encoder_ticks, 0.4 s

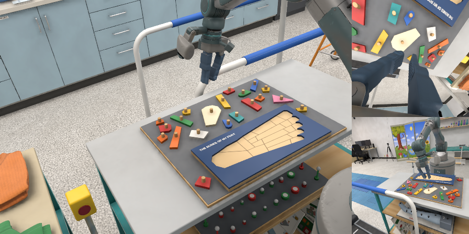R joints 2 43 74 15 65 -15, 683 31 958, -3 23 -97, -10 97 23, 17. Torso joints 150. Base. Camera -133 571 1508, 73 -36 -58, -51 -85 -11
2075,2543,2895,2216,2788,1878,17,150,0,0,2048

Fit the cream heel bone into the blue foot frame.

2075,2542,2892,2216,2792,1879,17,108,0,0,2048
